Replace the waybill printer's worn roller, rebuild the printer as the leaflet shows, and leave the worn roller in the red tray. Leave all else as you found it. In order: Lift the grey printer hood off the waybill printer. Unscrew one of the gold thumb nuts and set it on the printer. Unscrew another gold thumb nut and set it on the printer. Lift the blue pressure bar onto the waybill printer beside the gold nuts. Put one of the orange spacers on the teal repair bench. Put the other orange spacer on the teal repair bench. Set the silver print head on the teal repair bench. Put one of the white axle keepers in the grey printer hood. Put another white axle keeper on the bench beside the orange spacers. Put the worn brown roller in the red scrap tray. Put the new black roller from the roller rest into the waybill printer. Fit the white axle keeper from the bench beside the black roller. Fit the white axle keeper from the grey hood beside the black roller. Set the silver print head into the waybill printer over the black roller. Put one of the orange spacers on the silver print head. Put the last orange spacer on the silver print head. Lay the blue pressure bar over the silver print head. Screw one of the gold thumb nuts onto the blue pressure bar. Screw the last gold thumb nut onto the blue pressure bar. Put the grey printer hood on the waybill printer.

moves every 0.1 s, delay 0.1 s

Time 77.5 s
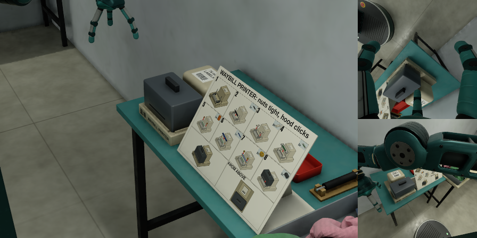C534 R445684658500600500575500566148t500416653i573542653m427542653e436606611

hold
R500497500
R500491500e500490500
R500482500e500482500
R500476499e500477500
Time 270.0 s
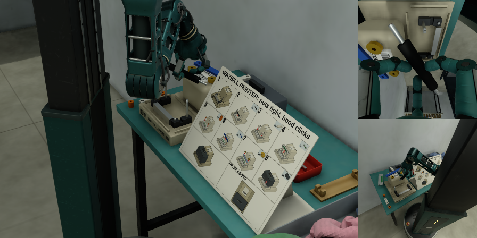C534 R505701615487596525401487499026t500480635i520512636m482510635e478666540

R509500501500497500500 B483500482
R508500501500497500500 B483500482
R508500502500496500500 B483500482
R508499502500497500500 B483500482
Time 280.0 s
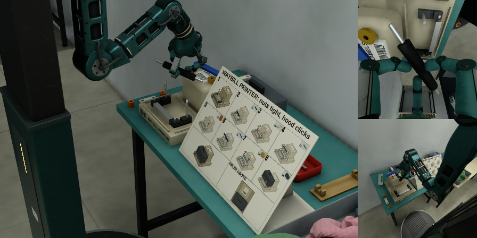C534 R502701618485596524401487493026t500480635i520512636m482510635e442666568

R508500489500504500500 B500500522
R508500489500504500500 B500500521
R508500489499504500500 B500500520
R509500489499504500500 B500500520
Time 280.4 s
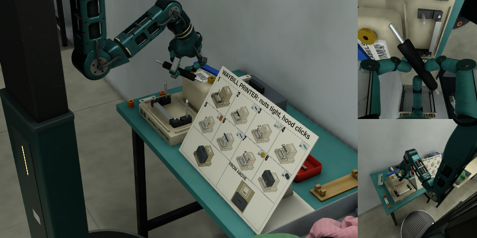C534 R502701618485596524401486493026t500480635i520512636m482510635e441666569

R509499489500504500500 B500500520
R508499489500504500500 B500500520
R507500490500504499500 B500500519
R507500490500504499500 B500500518
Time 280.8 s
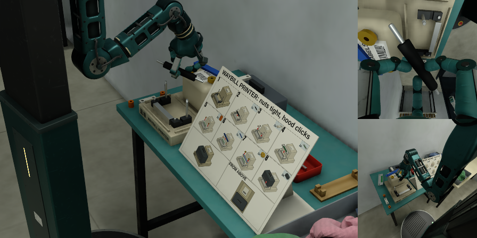C534 R502701618485596524401486493026t500480635i520512636m482510635e440666571

R507499490500504500500 B500500518
R507499490500504500500 B500500518
R507500491499504500500 B500500517
R507500491499504500500 B500500516
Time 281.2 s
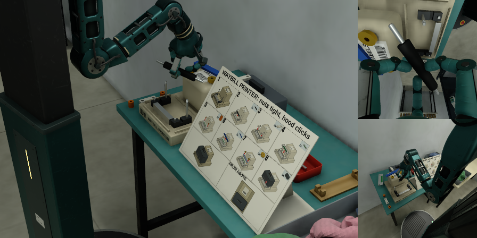C534 R502701618486596524401487493026t500480635i520512636m482510635e439666571

R507500491500503500500 B500500515
R506500492500503500500 B500500515
R506499492500503500500 B500500515
R506499492500503500500 B500500514
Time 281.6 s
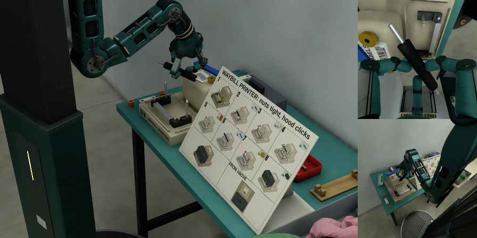C534 R502701617485596524401487494026t500480635i520512636m482510635e439666572

R506500492500503500500 B500500513
R505500493500503500500 B500500513
R505499493500503500500 B500500513
R505499493 B500500512
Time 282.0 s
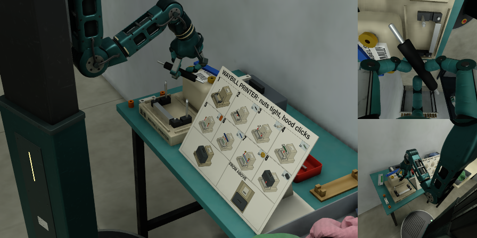C534 R502701617485596524401486494026t500480635i520512636m482510635e438666573

R505500494499502499500 B500500511
R504500494499503499500 B500500510
R504500494500503500500 B500500509
R504500494 B500500509
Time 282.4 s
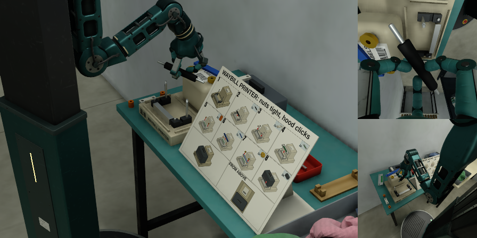C534 R503701617486596524401487495026t500480635i520512636m482510635e438666574

R504499495500502500500 B500500509
R504499496 B500500508
R503500496500502500500 B500500507
R503500496 B500500506
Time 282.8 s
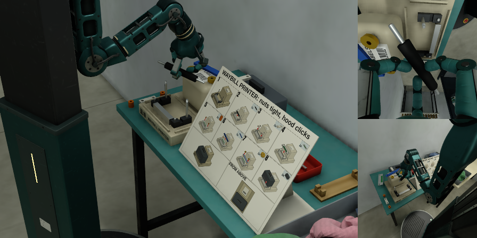C534 R503701617486596524401487495026t500480635i520512636m482510635e438666574

R503499496500501500500 B500500505
R502499496500501500500 B500500505
R502500497500501500500 B500500505
R502500498500501500500 B500500504
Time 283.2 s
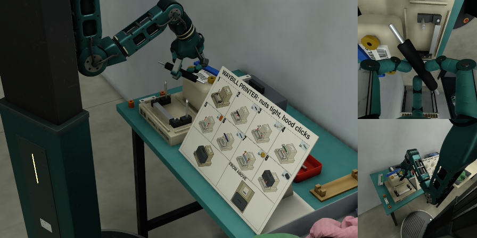C534 R503701616486596524401487495026t500480635i520512636m482510635e438666575

R502499498500501500500 B500500503
R501499498500501500500
R501500498
R501500498500501500500 B500500500
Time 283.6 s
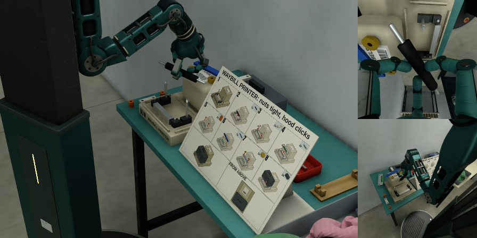C534 R503701616486596524401487496026t500480635i520512636m482510635e438666575

hold
hold
R500499500
R499495500499501500500
R497493501497504500500
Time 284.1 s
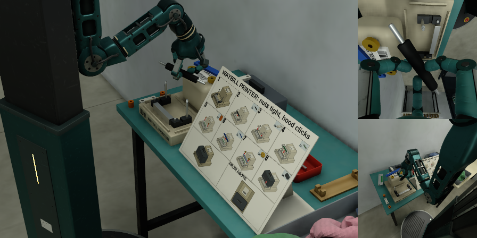C534 R504701615486596525401487497026t500480635i520512636m482510635e438666575

R493500502491510501500
R490509503485516502500
R488518504481520503500
R486523504480522505500
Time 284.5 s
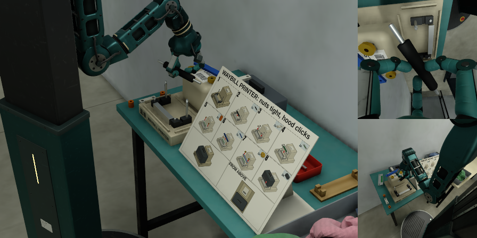C534 R501701616488598514402486513026t500480635i520512636m482510635e440666576

R487524504482521506500
R490523503485518506500
R493518502489513505500
R496512501494507503500
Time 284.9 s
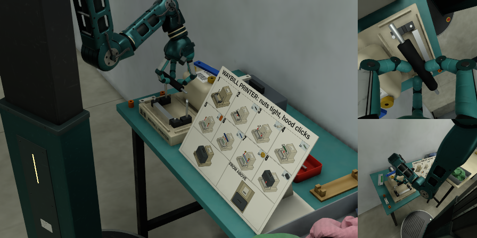C534 R495712617481598492412486546026t500480635i520512636m482510635e446666582

R498506500
R499502500500500501500
hold
hold
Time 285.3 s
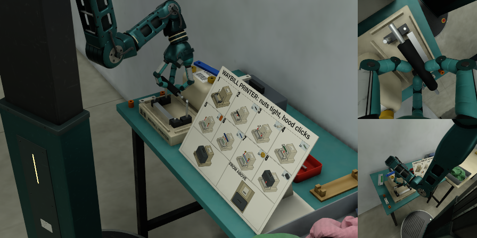C534 R494715617477597488416486552026t500480635i520512636m482510635e448665585

hold
R500504500e500505500
R500512499e500513500
R500520499e500519499
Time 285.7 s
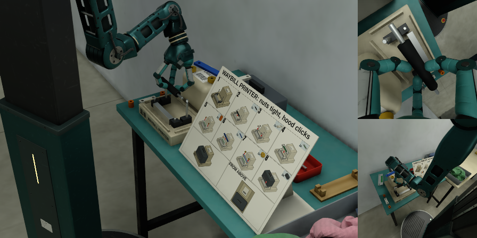C534 R494717617477597488416486552026t500480635i520512636m482510635e448666585

R500525500e500521500
R500526500e500521500
R500522500e500520500
R500518500e500520500
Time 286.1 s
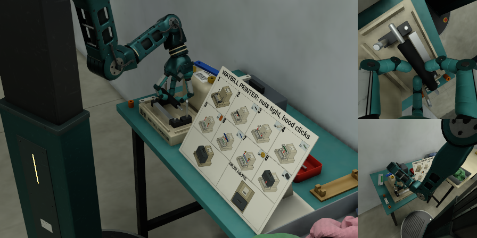C534 R494728617477596488416486552026t500480635i520512636m482510635e448675584

R500514500e500520500
R500507500e501514501
hold
hold
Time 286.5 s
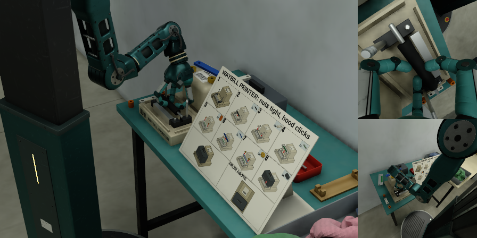C534 R494733617477597488416486552026t500480635i520512636m482510635e448683584

hold
hold
R500501500
R500502500
R500504500
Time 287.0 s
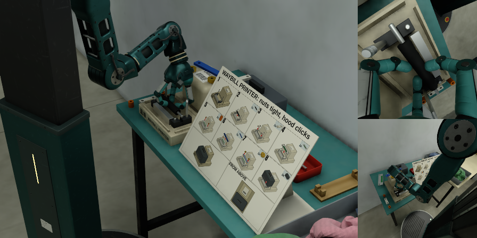C534 R494733617477597488416486552026t500480635i520512636m482510635e448683584

R500507500
R500509500
R500508500
R500504500
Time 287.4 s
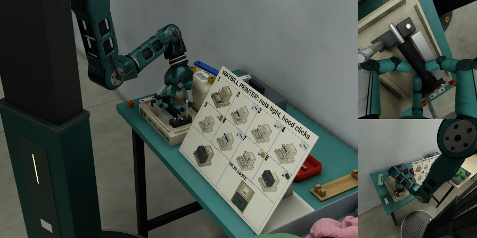C534 R494736617477597488416486552026t500480635i520512636m482510635e448683584

hold
hold
R500501500t500503498i491495495m506497496
Rt500498500i497498498m501500499
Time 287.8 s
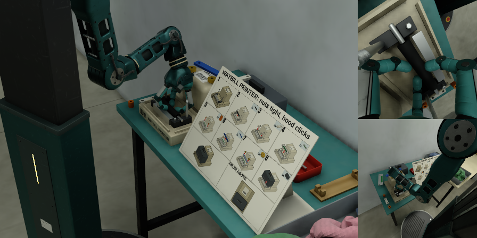C534 R494737617477597488416486552026t500480635i520512636m482510635e448683584

Rt500493501i503502500m495503501
Rt500491502i505503501m492504502
R500500500t500492502i506503502m492505502
Rt500496501i505503502m495503501
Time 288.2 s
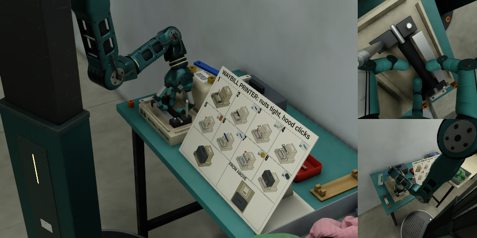C534 R494737617477597488416486552034t500474636i522513635m479512636e448683584

Rt500499500i505503502m498501500
hold
hold
hold
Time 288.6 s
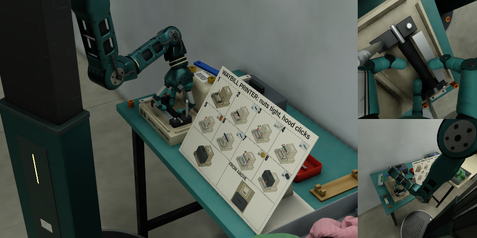C534 R494737617477597488416486552044t500470637i526515636m474515637e448683584

R500495500
R500487500
R500475501i499499500
R499465502501499498500t500501500m501499500
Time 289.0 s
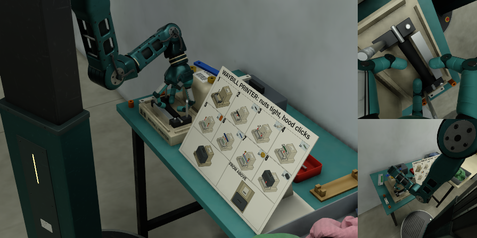C534 R494734617477597488416486552045t500470637i528516637m474515637e448683584

R494459508506497492500t500503499m502499499
R488458515511493487500t500505498i496498497m506497497
R481470526509488489500t500501500i498499499m501500500
R477487536504485494500t500499501
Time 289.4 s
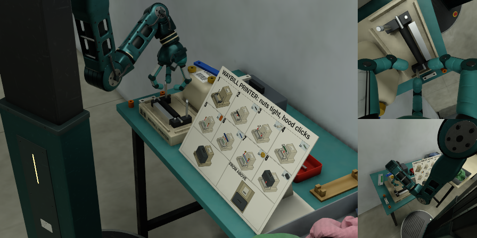C534 R491716622491600497411493544038t500474635i525514636m477513635e446683582

R476503543499483499500i500500501
R477515543496483501500
R478524539499484500500
R479531534504485498500
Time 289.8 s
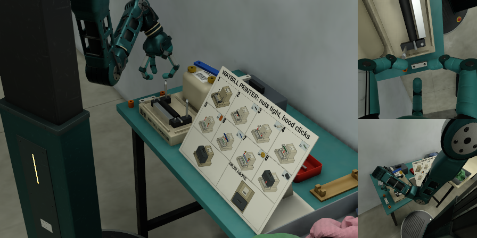C534 R482717637495600494403496524040t500472637i525514636m476514636e445682588

R482537528506487497500
R485542521505490497500
R491543513
R497540506502498500500
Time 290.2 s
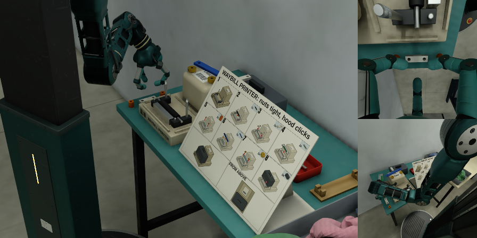C534 R474735651500600498400500503040t500472637i525514636m476514636e443682588

R500530502
R500518500
R499508499
hold
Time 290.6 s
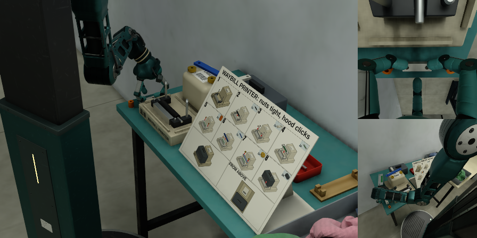C534 R474746652500600500400500502040t500472637i525514636m476514636e443683588

hold
hold
R501505500
R501510499t500503500i498499500m502499500
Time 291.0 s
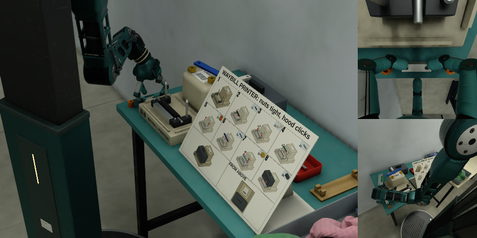C534 R473746652500600500400500502040t500472637i525514636m476514636e443683588

R501512499t500509500i493496500m507496500
R500511500i492495500m508496500
R500507501t500502498i497498498m503498498
Rt500503497i495497496m506497496
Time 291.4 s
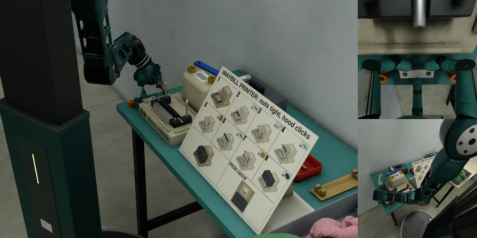C534 R474751652500600500400500502027t500479637i519511637m480511637e443682588

Rt500505496i491495494m510494493
Rt500506497
Rt500506497m511493494
Rt500506497i492495495
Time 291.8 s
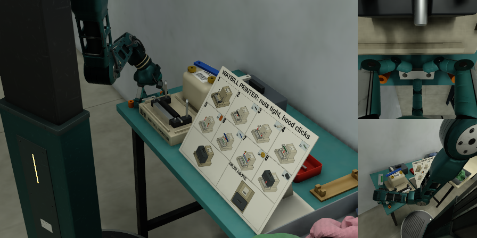C534 R474751652500600500400500502025t500481635i517510635m480512635e443682588

hold
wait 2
R500494500
R500485499
R501472499
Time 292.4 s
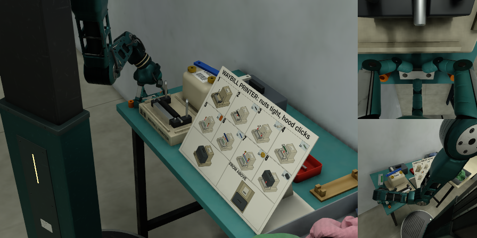C534 R474749652500600500400500502024t500482635i516509634m480512636e443682588

R502461496
R505454490
R510452482
R515456474
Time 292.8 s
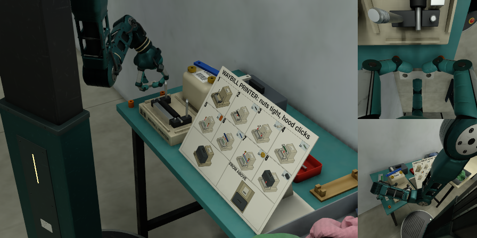C534 R475732649500600500400500502023t500482635i516509634m480512636e443683586

R518462467
R520471465
R519480466
R513494477
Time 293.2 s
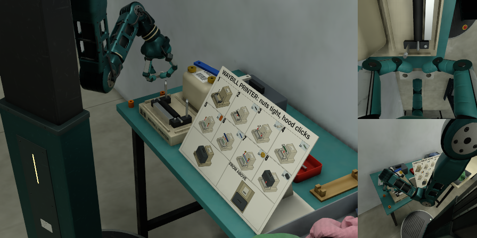C534 R483717635500600501400500502023t500482635i516509634m480512636e442683579

R506505489
R502506496
hold
hold
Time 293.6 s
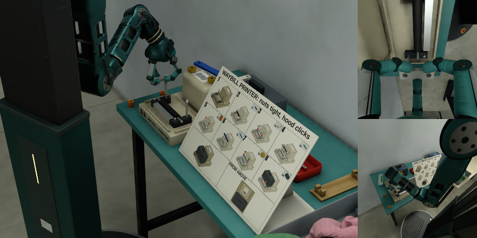C534 R486717630500600500400500502023t500482635i516509634m480512636e440683575

R501501500499499500500
R501502500499498501500
hold
R501501500
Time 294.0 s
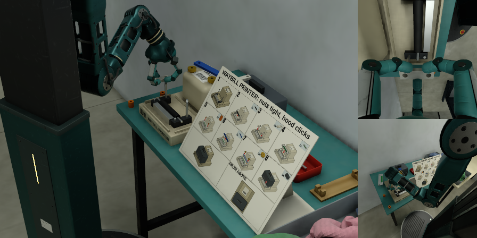C534 R486718630499600499400499501023t500482635i516509634m480512636e441683576

R500503500
R500506500
R500508500
R500509500
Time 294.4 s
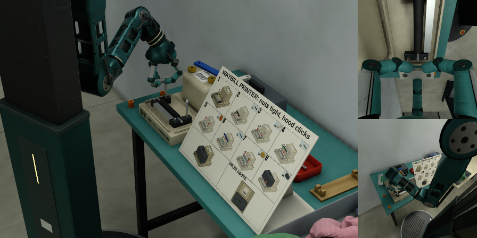C534 R486720630499600499400499501023t500482635i516509634m480512636e440683575

R500509500
R500507500
R500504500
hold
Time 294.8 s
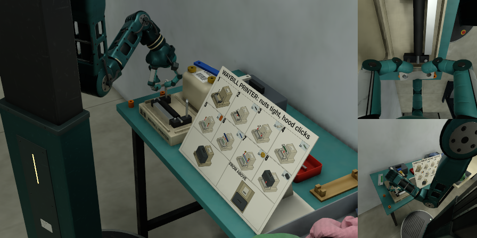C534 R486723630499600499400499501023t500482634i515509634m479512636e440683574

R500502500
hold
hold
R500500500499500502500
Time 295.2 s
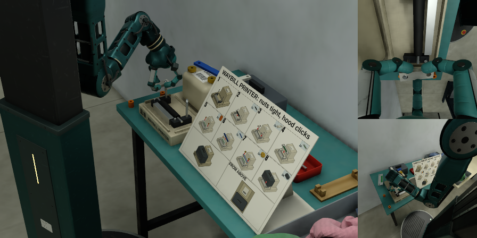C534 R486723630499600499400499501022t500483634i515509634m479512636e440683574

R500499500498500504500
R500499500497500505500
R501498501497500504500
R501497501497500504500
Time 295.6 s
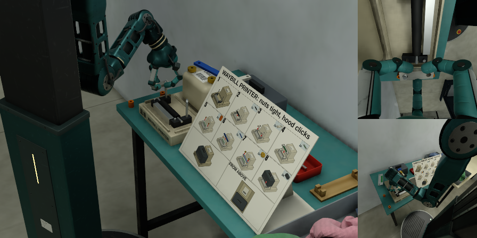C534 R486723630494600496400494501022t500483634i515508634m479512636e441683576

R500497500498501504500
R500500500
R500503500
R500503500
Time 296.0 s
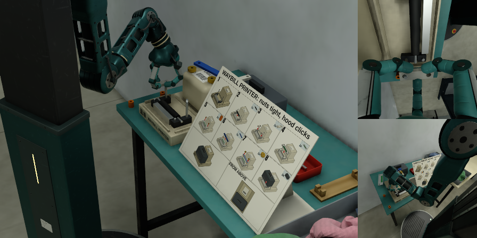C534 R486722630490599494401490502022t500483634i515508634m479512636e443683579

R500504500
R500504500499500500500
hold
hold
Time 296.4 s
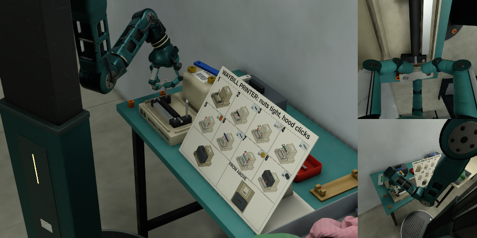C534 R486723630490599494401490502022t500483633i514508634m479512636e443683579

R500500500499500502500
R500499500498500504500
R500499500497500505500
R501498500497500505500
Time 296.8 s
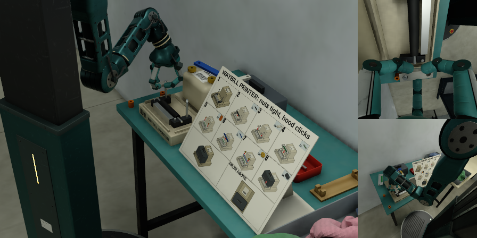C534 R486723629486599492401486502022t500483634i514508633m479512636e443683580

R500497500497500505500
R500498500498500505500
R500500500
R500502500
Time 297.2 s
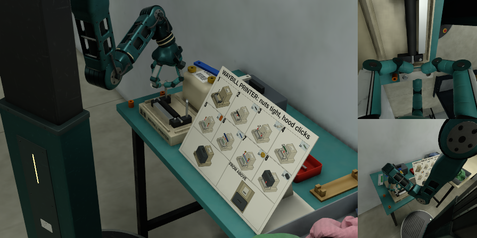C534 R486722629479597488402479503022t500483634i514508633m479512636e446683584

R500504500
R500504500
hold
hold
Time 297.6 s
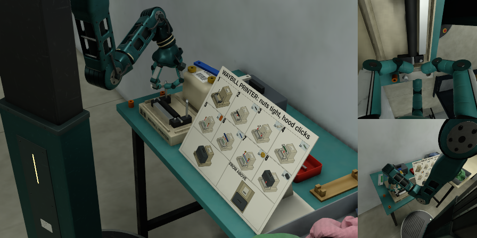C534 R485723629479597488402479503022t500483634i514508633m479512636e446683584

hold
R500504500
R500509500500500499500
R500514500
R500518500501499498500
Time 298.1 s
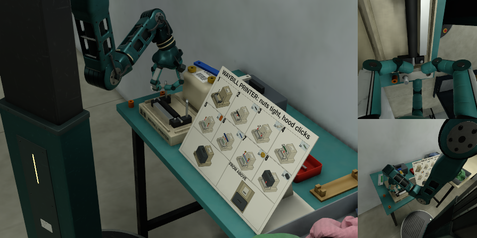C534 R485725629479597488402480503022t500483634i514508633m479512636e446683583

R500519500502499498500
R500518500502500498500
R500514500501500498500
R500509500
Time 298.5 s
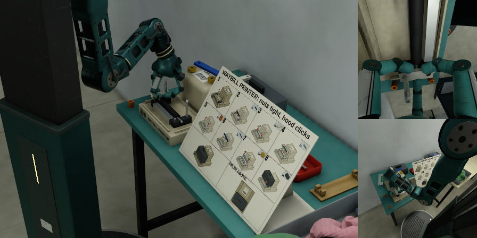C534 R486732630481598490402482502022t500483634i514508633m479512636e444683581

R500504500501500499500
hold
hold
Ri495497497
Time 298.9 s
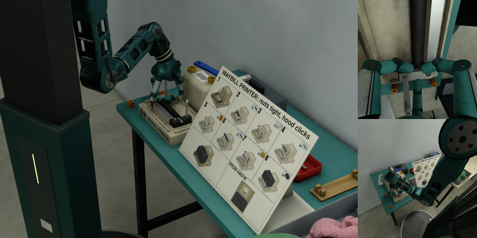C534 R486736630483598491401483501022t500483634i514508633m479512636e443683580

Rt500500499i499499498m509495495
Rt500493501i505503501m502499498
Rt500489503i510506503m497502500
Rt500489503i510506503
Rm496502501
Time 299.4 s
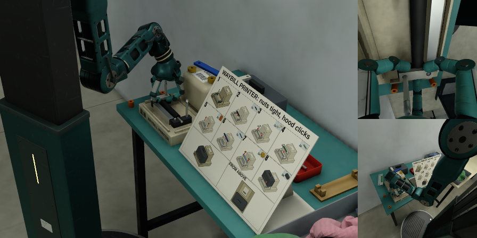C534 R485736630483598491401483501029t500477635i518511634m479512636e443683580

Rt500498500
hold
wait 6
R500499500
R500494500
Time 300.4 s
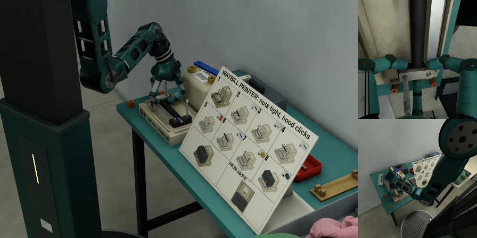C534 R486736629483598491401483501041t500471636i525514636m475514636e443683580

R500486500
R500474500
R501463500
R506456501
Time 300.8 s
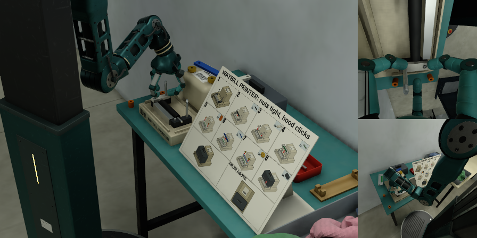C534 R486727629484598491401484501041t500471636i525514636m475514636e443683580

R512454503500500500500
R524459506500501499500
R537469509501501498500
R545480511501500497500
